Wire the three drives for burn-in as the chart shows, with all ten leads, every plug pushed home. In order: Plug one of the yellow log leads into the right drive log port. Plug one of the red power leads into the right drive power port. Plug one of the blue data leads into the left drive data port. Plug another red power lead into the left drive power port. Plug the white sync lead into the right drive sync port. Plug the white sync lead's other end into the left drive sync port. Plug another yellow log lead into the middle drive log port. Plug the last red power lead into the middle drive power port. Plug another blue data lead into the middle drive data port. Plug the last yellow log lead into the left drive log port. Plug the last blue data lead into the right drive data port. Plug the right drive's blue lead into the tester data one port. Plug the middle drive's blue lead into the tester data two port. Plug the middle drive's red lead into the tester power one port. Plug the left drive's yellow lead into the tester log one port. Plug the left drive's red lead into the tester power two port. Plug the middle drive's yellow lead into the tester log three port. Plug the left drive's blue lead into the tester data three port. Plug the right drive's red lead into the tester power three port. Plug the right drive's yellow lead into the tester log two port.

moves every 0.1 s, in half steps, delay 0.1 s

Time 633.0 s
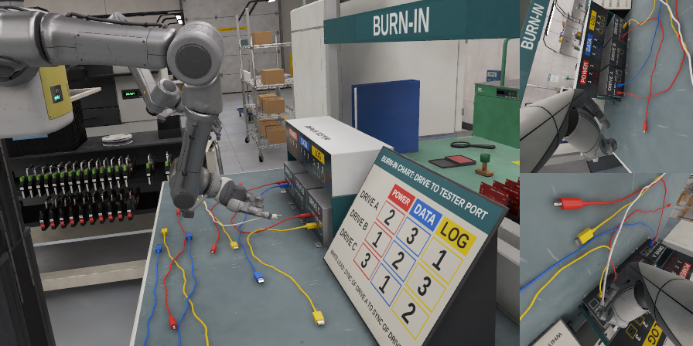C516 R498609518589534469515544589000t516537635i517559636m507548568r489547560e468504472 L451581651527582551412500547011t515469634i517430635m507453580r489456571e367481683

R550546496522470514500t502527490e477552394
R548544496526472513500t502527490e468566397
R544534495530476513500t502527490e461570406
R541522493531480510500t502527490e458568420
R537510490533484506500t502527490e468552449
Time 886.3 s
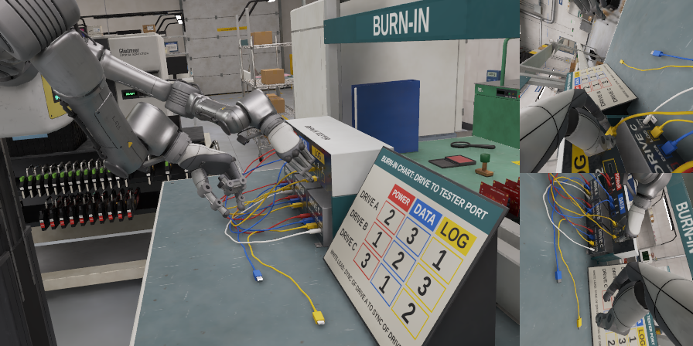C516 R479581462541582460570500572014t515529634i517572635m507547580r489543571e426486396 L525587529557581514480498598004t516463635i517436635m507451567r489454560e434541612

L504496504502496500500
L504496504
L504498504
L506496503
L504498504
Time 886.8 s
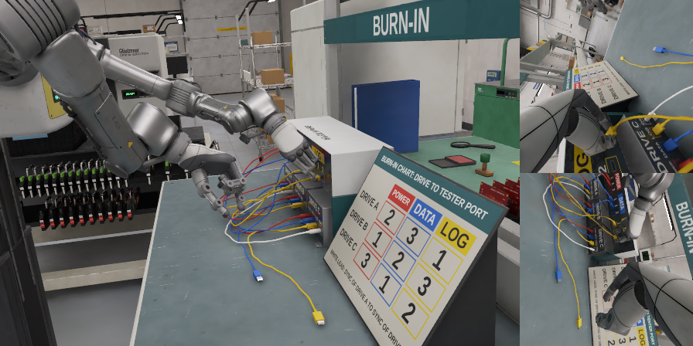C516 R479581462541582460570500572014t515529634i517572635m507547580r489543571e426486396 L527587529556581516478496597004t516463635i517436636m507451567r489454560e435540610

L504498504t502485495i502515495
Lt502482494i502518493m500500501
L502498504t502479493i503520492
Lt503477491i504523490
Lt503474490i505525489
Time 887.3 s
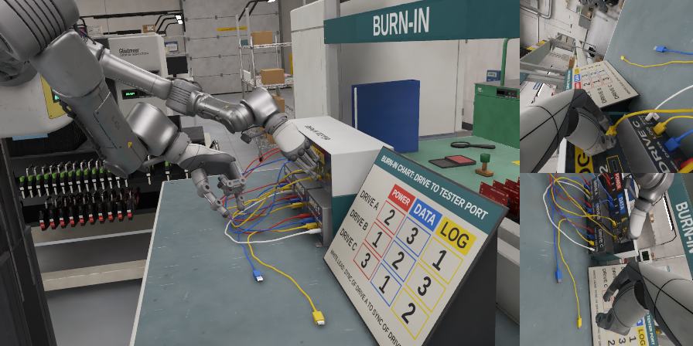C516 R479581462541582460570500572014t515529634i517572635m507547580r489543571e426486396 L528586529556581516478496598003t516463635i517436635m507451568r489454560e436540610

Lt504467486i506531485
L505500505498502500500t505463482i507535481
L509500507t505462481i508536480
L513500509498502498500t505462481
L515502508498504498500t505462481
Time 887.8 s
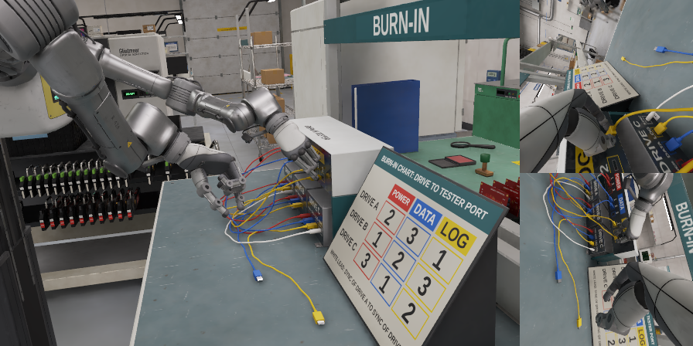C516 R479581462541582460570500572014t515529634i517572635m507547580r489543571e426486396 L528586529556581514479497598003t516462634i517436635m507451568r489454560e436539610

L517504510t505463482
L519504510t505463482
L519504508502498500500t505462481
L513502505504494500500t505462481i507536481
L504500504t505461480
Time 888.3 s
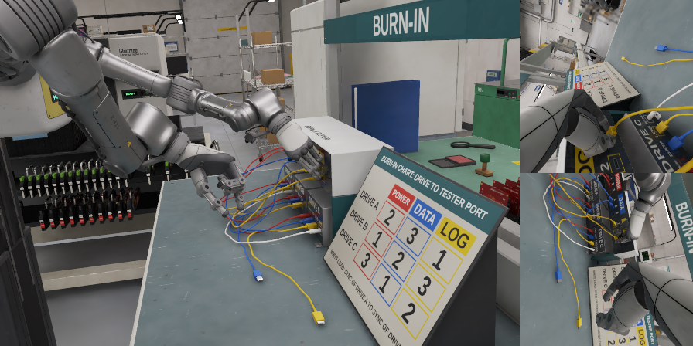C516 R479581462541582460570500572014t515529634i517572635m507547580r489543571e426486396 L530587529556582514480497598003t516463634i517437635m507451568r489454560e437538609

L496498502t505461481
L492498503t505461481
L492498501t505461481
L492498501t505461481
Lt505461481
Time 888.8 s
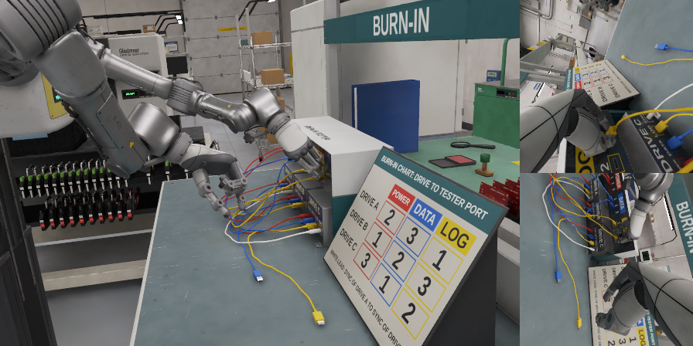C516 R480581463541582460570500572014t515529634i517572635m507547580r489543571e426486396 L529587529556581515478497598003t516463634i518437635m507451568r489454560e436539609

Lt505465483i506533483
Lt505461481i507536481
Lt505461481
L498498502t505461481
L502498504t505461481
L506500503t505461481
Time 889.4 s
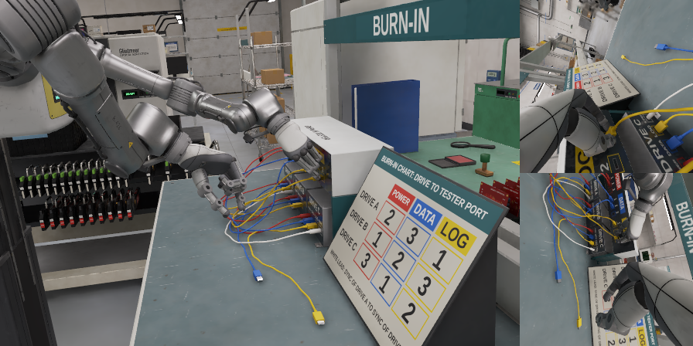C516 R479581462541582460570500572014t515529634i517572635m507547580r489543571e426486396 L529587529557581515478497598003t516463634i517437635m507451568r489454560e436539609

L511500505t505461481
L513500505t505461481
L515502506t505461481
Lt505461481i507535481
Lt505461481
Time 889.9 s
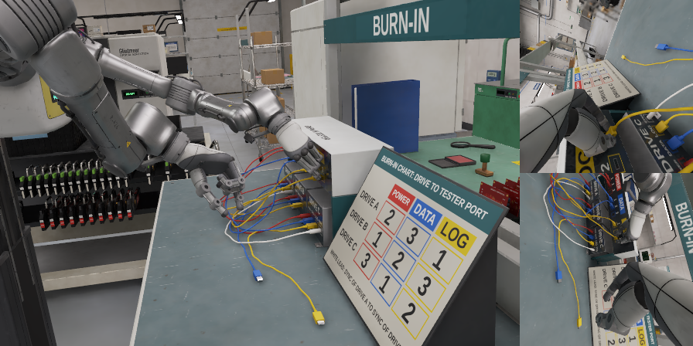C516 R479581462541582460570500572014t515529634i517572635m507547580r489543571e426486396 L530587529556581515479497598003t516463634i517437635m507451568r489454560e437539608

L505500505t505461481
L496500504t505461481
L494500503t505461481
L492498503t505461481
Lt505461481
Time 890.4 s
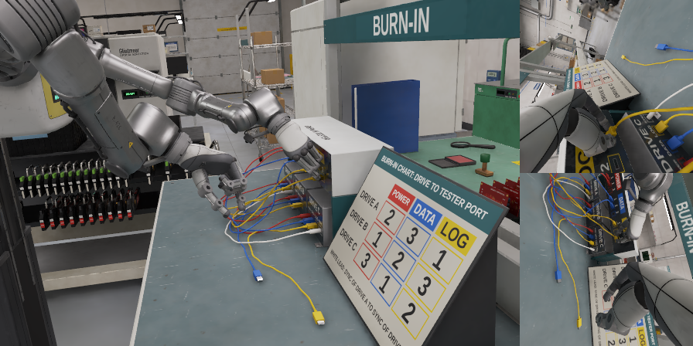C516 R480581462541582460570500572014t515529634i517572635m507547580r489543571e426486396 L529587529556581515478497598003t516463634i518437635m507451568r489454560e436539609

Lt505461481
Lt505461481
Lt505461481
Lt504470487i505528487
L496498502t501489497i501510497
Lt500501500i500499500
hold
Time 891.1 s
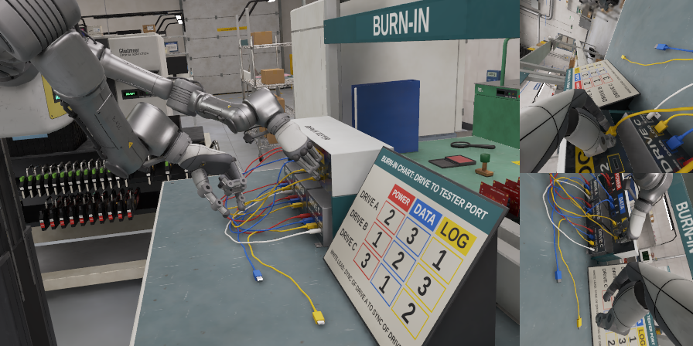C516 R479581462541582460570500572014t515529634i517572635m507547580r489543571e426486396 L529587529557581515478497598004t516464635i517436635m507451568r489454560e436539609

Lt500501500
Li500500499
Lt500503500i500498500
Lt499506499i499495499m500501503r500501503
Lt499504499i499494500m500501504r500502506
Li499497500m499502508r500502508
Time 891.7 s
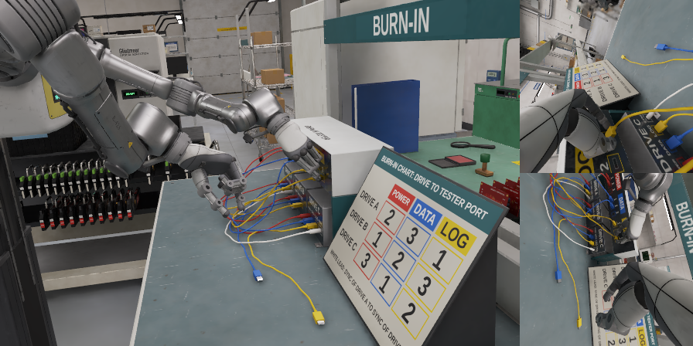C516 R479581462541582460570500572014t515529634i517572635m507547580r489543571e426486396 L529587529556581516478496598010t516467635i517432635m507451569r489454560e436539609

L496494500m499501504r500502507
L488482499t500499500i500502500m500502505r500501505
L476468499i500502500m500501504r500500503
L461456496
L451450496r500500501
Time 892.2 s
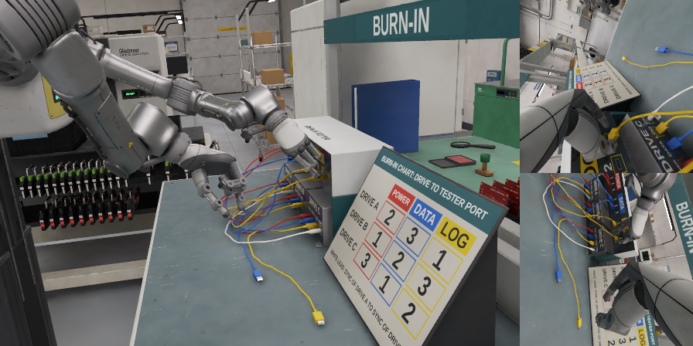C516 R479581462541582460570500572014t515529634i517572635m507547580r489543571e426486396 L527584529557581515478497598011t515469634i516429635m507454577r489457570e436539611

L451454496m500499502
L461462496
L477478497
hold
hold
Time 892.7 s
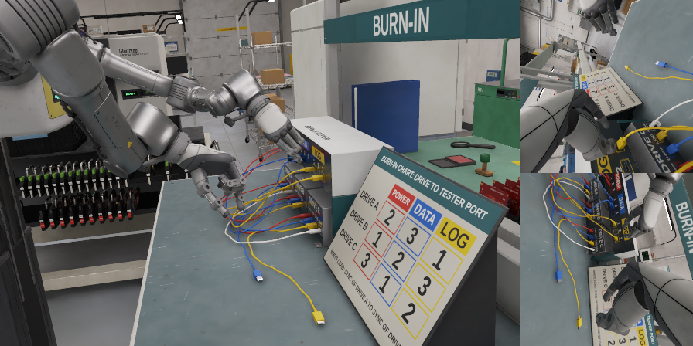C516 R479581462541582460570500572014t515529634i517572635m507547580r489543571e426486396 L517574527557581515478497598011t515469634i516430635m507454580r489457571e435538616

hold
L480498518500496500500
L462496535500492500500
L444496551500490500500
L433498562500488500500
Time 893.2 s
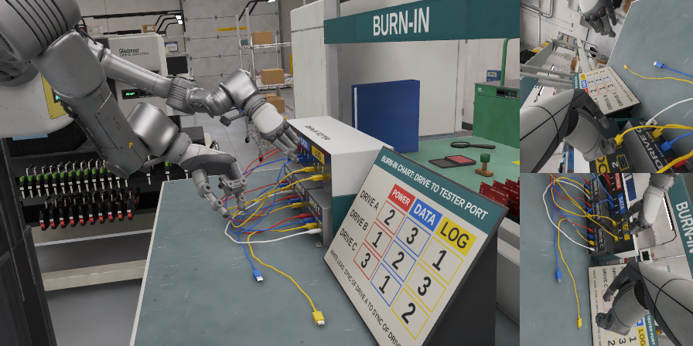C516 R480581462541582460570500572014t515529634i517572635m507547580r489543571e426486396 L514574531556581517476496597011t515469634i516430635m507453580r489457571e433540619

L424500571500486500500e453522566
L420500574500484500500e449522566
L421500578500482500500
L425502581500482500500
L432502589500480502500
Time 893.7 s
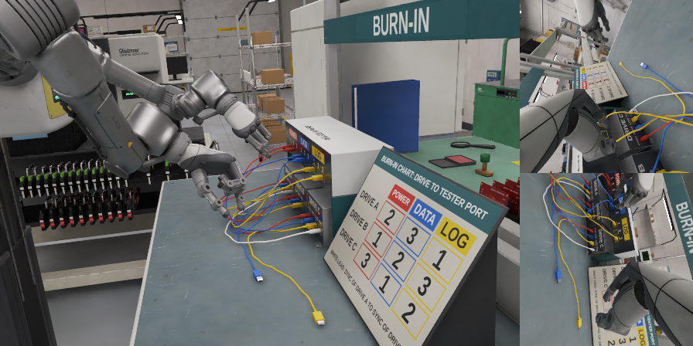C516 R479581463541582460570500572014t515529634i517572635m507547580r489543571e426486396 L495573549554581523463497593011t515469634i516430635m507453580r489457571e420546637

R502498504 L440504594500480502500
R523502509500504500500 L449506599500480500500
R548506518500508500500 L458506602500480500500
R561506523500508500500 L472508606500480500500
R557508524500510498500e549508541 L487508608500478500500
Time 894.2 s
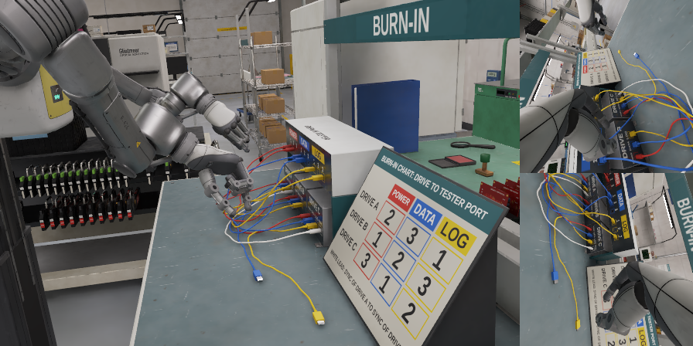C516 R484582464540582459572500570014t515529634i517572635m507547580r489543571e430487398 L480575573549581531448499585011t515469634i516430635m507453580r489457571e401549654

R527516527500518498500e552520544 L490508608500478500500
R494526535500526498500 L490506608500480500500
R466534538498532498500 L484506607500480500500
R460540539498534498500 L480506605500480500500e439468543
R471556544498536500500 L476506605500480500500
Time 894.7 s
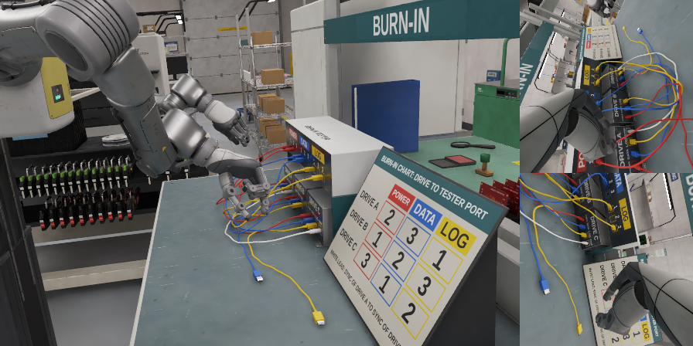C516 R490588471532582452583500555014t515529634i517572635m507547580r489543571e442494410 L477577602542582539433499574011t515469634i516430635m507453580r489457571e384544668

R489570546498534498500 L474506604500480500500
R501580542498528498500e540582580 L468508602500478500500
R506582536500520498500e526576571 L462506601502478500500
R505574526500514500500e514564555 L455506598502480500500
R504562520500510500500e507554543 L452506590500482498500
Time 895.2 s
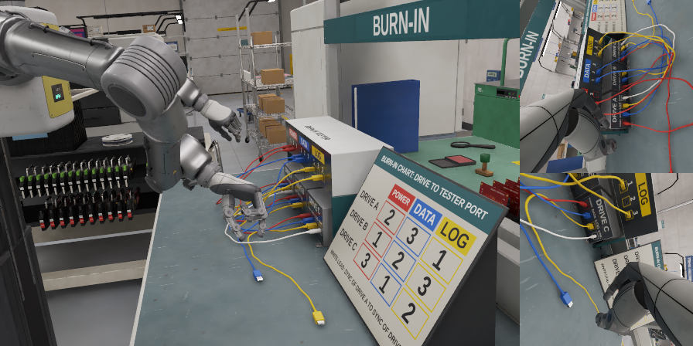C516 R487606482518581444595500531014t515529634i517572635m507547580r489543571e453514428 L470579630534582546420499561011t515469634i516430635m507453580r489457571e365535678

R504548514500506500500e504540532 L453504580500484498500
R501534508500504498500e503528526 L454504568502484500500
R500518502e499516512 L442502551502488500500
L431502532500492500500
L449500512500496500500
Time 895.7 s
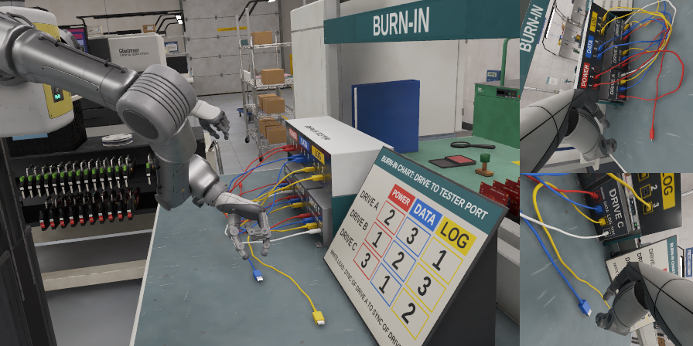C516 R488618485515581443597500525014t515529634i517572635m507547580r489543571e454524436 L457581650528582550413500549011t515469634i516430635m507453580r489457571e347525683

hold
R500500498 L498498498
hold
hold
hold
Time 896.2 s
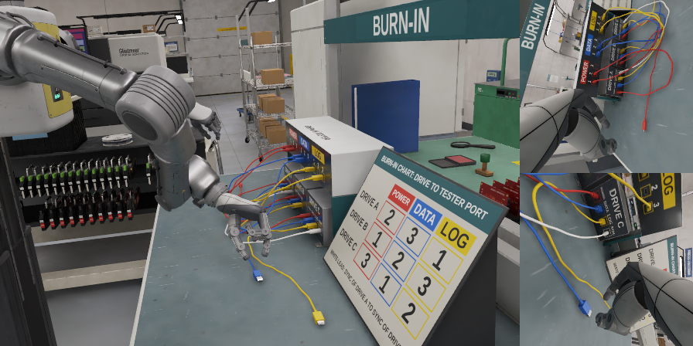C516 R488618485515581443597500525014t515529634i517572635m507547580r489543571e454524436 L450581652527582550412500547011t515469634i516430635m507453580r489457571e341522683

L495496495
hold
hold
hold
R500516498502502500500
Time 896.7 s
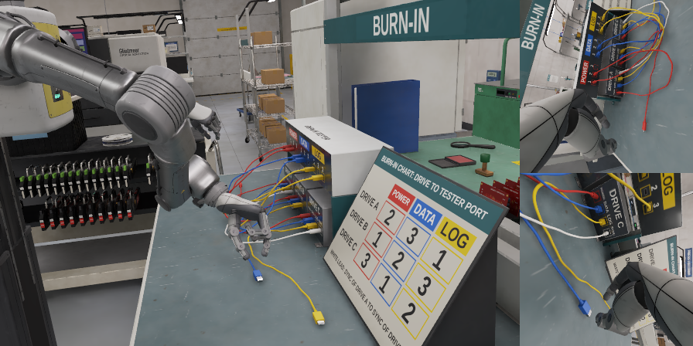C516 R488618485515581443597500525014t515529634i517572635m507547580r489543571e454524436 L450581652527582551412500547011t515469634i516430635m507453580r489457571e341522683

R500532496502506500500
R498540496500506502500
R498538498500504502500
R500536496e498522514
R500528496e500516514
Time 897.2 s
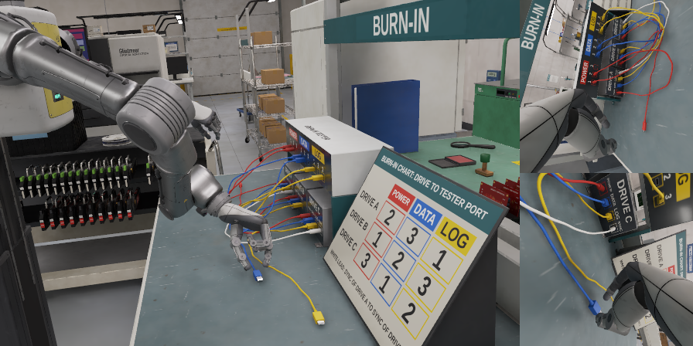C516 R488625485512581443598501521014t515529634i517572635m507547580r489543571e452529438 L450581652527582550412500547011t515469634i516430635m507453580r489457571e341522683

R498516498
hold
hold
Rt500501500i500499500
Rt501504500i501495500
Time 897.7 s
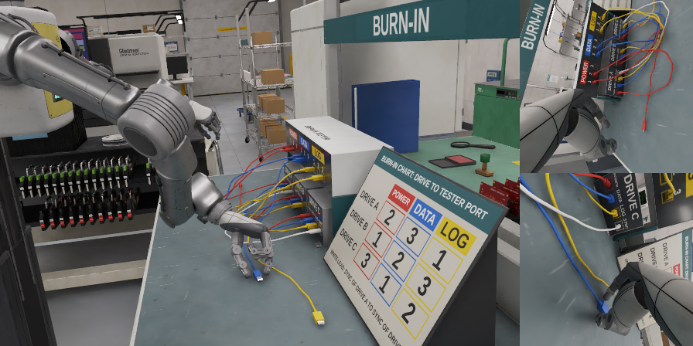C516 R488629485512581443598500521015t515529634i516572635m507547580r489543571e452532439 L450581652527582551412500547011t515469634i516430635m507453580r489457571e341522683

hold
Rt501504500i501495500
Rt501503501i501494500
Ri501493500
Rt501503500i501492499
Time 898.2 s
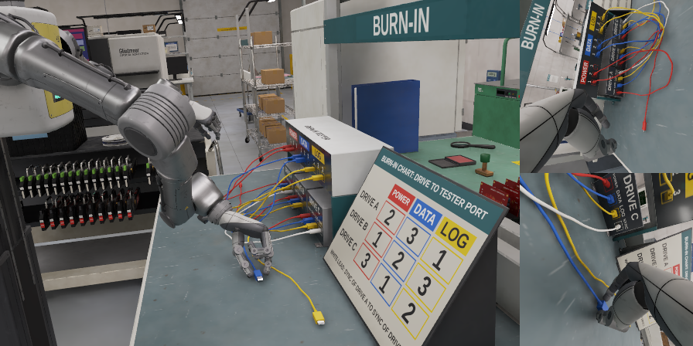C516 R488629485513581443598500521008t516534635i516570637m507547580r489543571e452532439 L450581652527582550412500547011t515469634i516430635m507453580r489457571e341523683

Rt501505500i501491499
Rt501506500i501491499
Rt500500499i501494499
Rt501508497i502488496m500500499r500500499
Rt502517493i504480492m500500496r500500497
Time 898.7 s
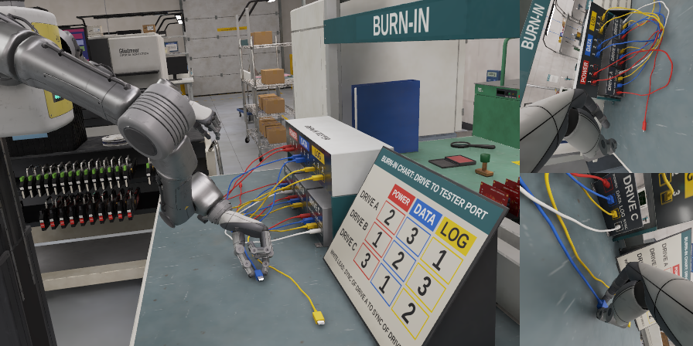C516 R488629485513581443598500521004t516536635i516566637m507547580r489543571e452531439 L450581652527582550412500547011t515469634i516430635m507453580r489457571e341523683

Rt503525491i505474489
Rt502524491r500500497
Rt502523491m500500497r500500497
Rt502523491m500500497r500500497
Rt502523491m500500497r500500497
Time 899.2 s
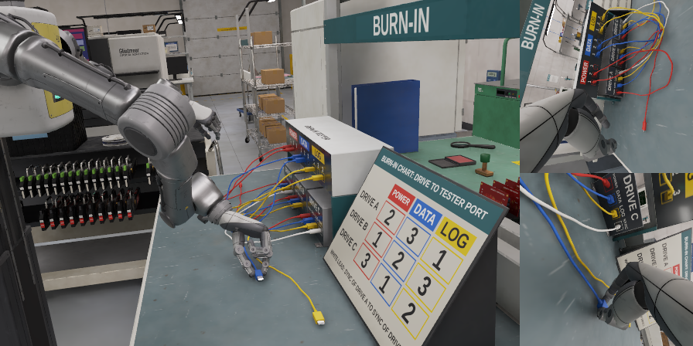C516 R488629485512581443598500521002t517538634i517564636m507548575r489543567e452531439 L450581652527582550412500547011t515469634i516430635m507453580r489457571e341523683

Rt502523491m500500497r500501497
R498496496t502523491m500500497r500501497
R496486498t502523491m500500497r500501497
R496468504500496500500t502520493i504479492m500500497
R494450515500492500500t501512496i503486495m500500497r500501498
R493430523500486500500t501510497i502488496m500501497e515454494
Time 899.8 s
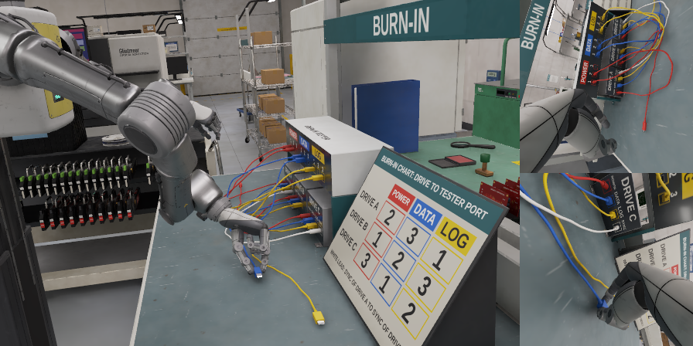C516 R488626485513581443597500522002t517538634i517564636m507548570r489545562e453530438 L450581652527582551412500547011t515469634i516430635m507453580r489457571e341522683

R490416531500480500500t501511496i501487495r500502499e519442494
R493412543500474500500t501514495i501484494e520440498
R494418553500468500500t502517494i502482493e519444506
R499434561500464500500t502520493i503481492e518454514
R502452566500464500500t503522492i504478491e516466518
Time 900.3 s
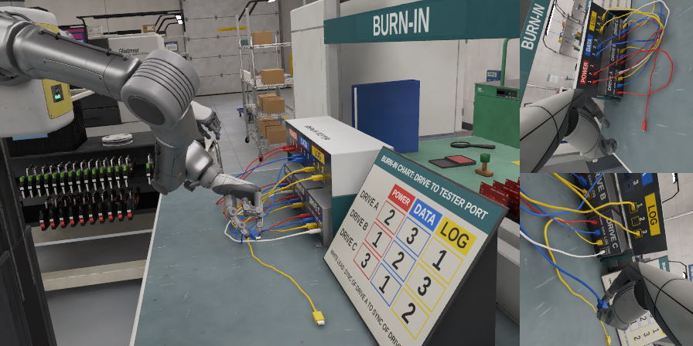C516 R487606496524581447591500542003t516537634i517564636m507549567r489547560e457516437 L450581652527582551412500547011t515469634i516430635m507453580r489457571e341522683

R504466568500464500500t503524491i505476490e517470524
R506468568500462500500t503524491e515472526
R506470568500462500500t503524491e515468522
R506470568502462500500t503524491e512470521
R506470566502462500500t503524491e510472519
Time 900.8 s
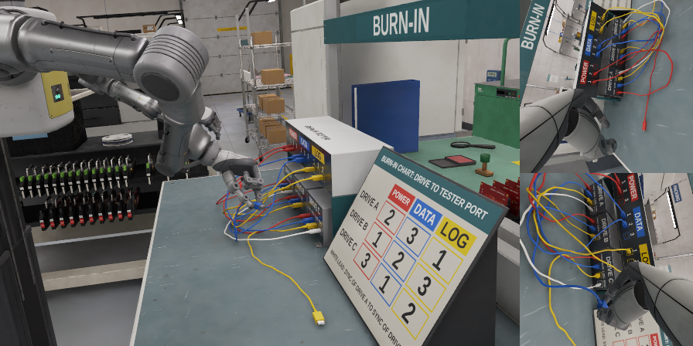C516 R489596514541581457572500570003t516538634i517564635m507549567r489547560e461508443 L450581652527582551412500547011t515469634i516430635m507453580r489457571e341522683

R506470566502462500500t503524491e510470519
R506470566502462502500t503524491e511468523
R508470566502462502500t503524491e508472519
R508470566502462500500t503524491e509470523
R508470566502462500500t503524491
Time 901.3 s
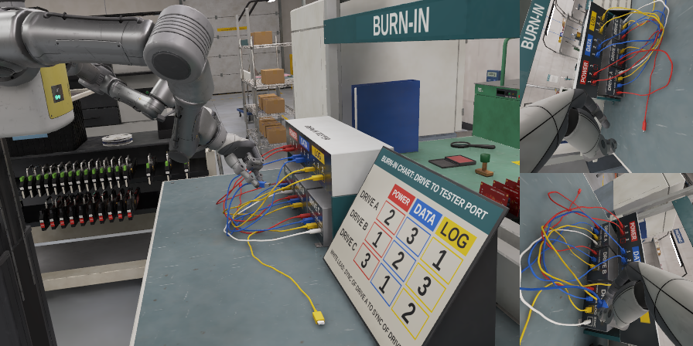C516 R492589533553581474544500590002t516538634i517564635m507549567r489547560e464500449 L450581652527582551412500547011t515469634i516430635m507453580r489457571e341522683

R508470566502464500500t503524491
R514472565502464500500t503524491
R526486563502462502500t503524491
R541498560502462502500t503524491
R557512554502464502500t503523491i504476490
